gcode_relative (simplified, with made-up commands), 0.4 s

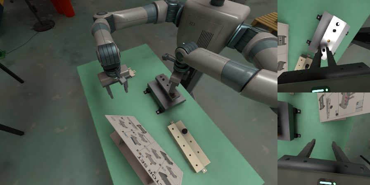R 658 -130 183, 0 0 -100, 93 -36 0, 72. L 423 61 149, 0 0 -100, -97 -24 0, 20. Base. Camera 843 190 741, -39 -37 -84, -67 74 -1

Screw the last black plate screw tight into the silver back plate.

T2 G91 G1 X-0.2 Y0.1 Z4.0 A0.0 B0.0 C42.4 S20.4
